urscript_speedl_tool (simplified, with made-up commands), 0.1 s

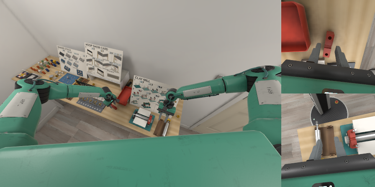R 160 671 241, -20 86 -47, -92 1 40, 32. L -264 793 422, 1 100 0, -56 0 -83, 38. Base. Camera 840, 0 82 58, 100 0 0

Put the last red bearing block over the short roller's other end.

right: speedl(in_tool([0.000, 0.000, 0.000, 0.00, 0.00, 0.00]), a=5)
right: rq_move(181)
left: speedl(in_tool([0.000, 0.005, 0.034, 0.00, 0.00, 0.00]), a=5)
left: rq_move(167)
set_base([0.000, 0.000, 0.00])
